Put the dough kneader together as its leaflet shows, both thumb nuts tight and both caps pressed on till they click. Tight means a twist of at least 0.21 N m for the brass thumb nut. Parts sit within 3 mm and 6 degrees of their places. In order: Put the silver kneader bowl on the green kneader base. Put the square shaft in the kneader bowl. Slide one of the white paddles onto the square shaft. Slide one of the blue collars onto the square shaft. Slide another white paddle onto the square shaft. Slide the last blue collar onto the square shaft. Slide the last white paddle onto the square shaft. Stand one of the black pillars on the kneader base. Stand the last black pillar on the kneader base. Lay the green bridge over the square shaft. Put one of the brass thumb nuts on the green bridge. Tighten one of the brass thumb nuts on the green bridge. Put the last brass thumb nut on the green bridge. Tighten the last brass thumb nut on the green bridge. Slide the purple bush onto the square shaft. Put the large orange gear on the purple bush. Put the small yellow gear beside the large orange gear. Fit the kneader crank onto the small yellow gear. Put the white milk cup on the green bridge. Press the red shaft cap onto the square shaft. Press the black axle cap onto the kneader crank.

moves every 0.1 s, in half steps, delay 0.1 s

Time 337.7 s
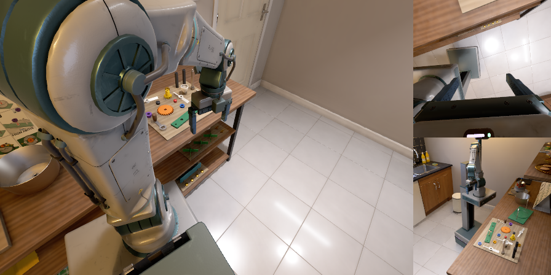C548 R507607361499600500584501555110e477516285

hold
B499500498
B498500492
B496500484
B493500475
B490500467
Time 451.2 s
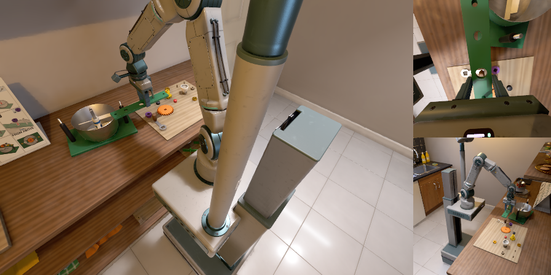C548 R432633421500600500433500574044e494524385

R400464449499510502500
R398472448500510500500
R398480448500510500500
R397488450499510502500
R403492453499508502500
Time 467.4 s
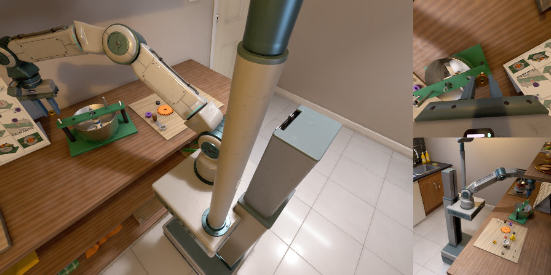C548 R359626387500600500405500470028e446557387

R498522510502500501500
R499520506
R501518503
R500520500
R500522500
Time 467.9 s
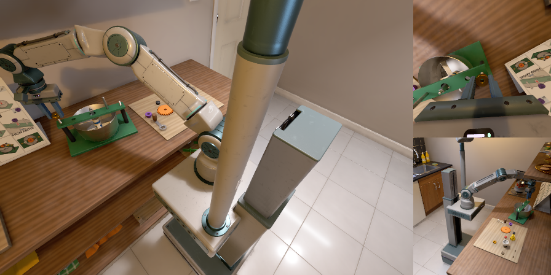C548 R358632389499600501405500470028e446559388

R500524500
R502520501
R502512501
hold
hold
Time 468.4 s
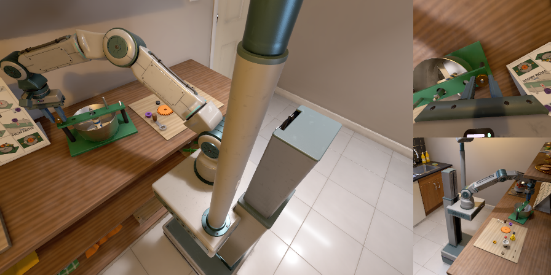C548 R358637389499600501405500470028e445560388

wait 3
R501498503
hold
hold
R501496503500526500500
R501496503500554500500
R501496503500582500500
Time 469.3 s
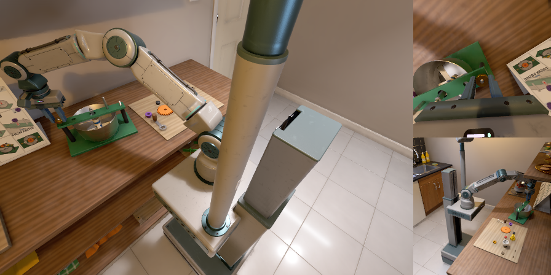C548 R358637389500600501401500487028e445559387

R501496503500598500500
R501496503499608502500
R501496503499610502500
R501496503499610502500e497494483
R501496503502610501500
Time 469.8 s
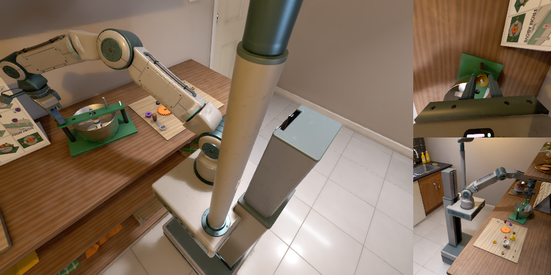C548 R358637389500600501429500570028e444558382

R501496503501610503500
R501496503501610503500
R501496503499610502500
R501496503499610502500
R501496503499610502500
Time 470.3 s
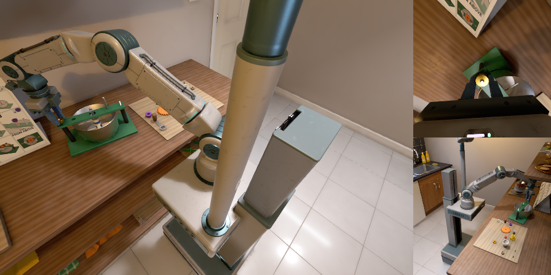C548 R358637389500600500517500598028e443556377

R501496503499610502500
R501496503499610502500
R501496503499610502500
R501496503501610503500
R501496503501610503500
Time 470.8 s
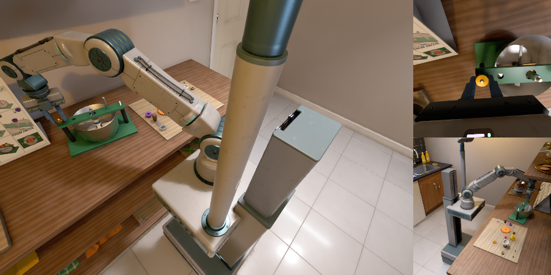C548 R358637389500600500591500542028e442555370

R501496503499610502500
R501496503499610502500
R501496503501610503500
R501496503501610503500
R501496503501610503500
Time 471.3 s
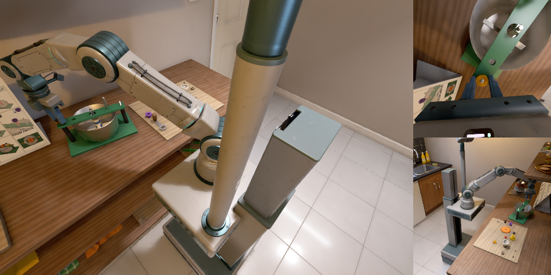C548 R358637389500600500586500449028e440556365

R501496503501610503500
R501496503501610503500
R501496503501608503500
R501496503501592503500
R501496503502572501500
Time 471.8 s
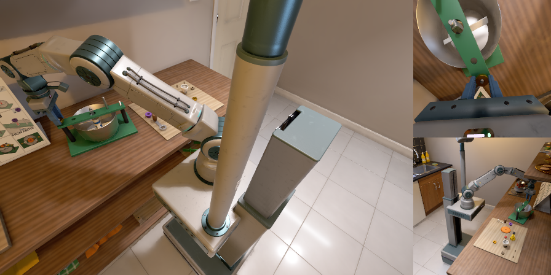C548 R358637389500600500511500401028e439557359

R501496503502542501500
hold
hold
hold
R502496501502500501514
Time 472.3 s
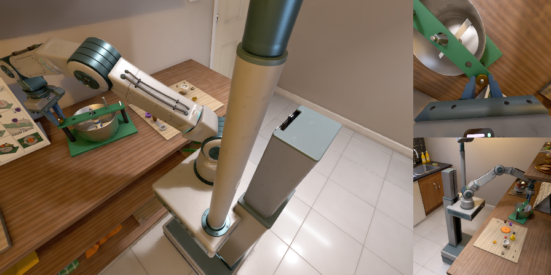C548 R358637389500600501493501400028e438557358

R502496501502500501509
hold
hold
R500500500500486500500
R500500500500460500500
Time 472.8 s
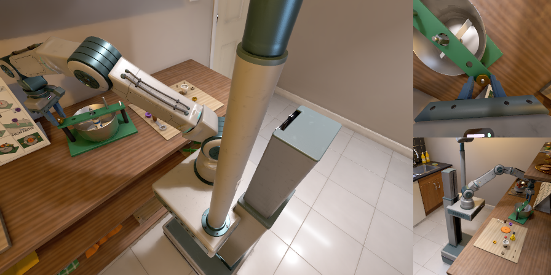C548 R358636389499600501496501400037e439556358

R500500500501430498500
R500500500501404498500
R499500502501392498500
R501500503501388498500
R500500500501386498500
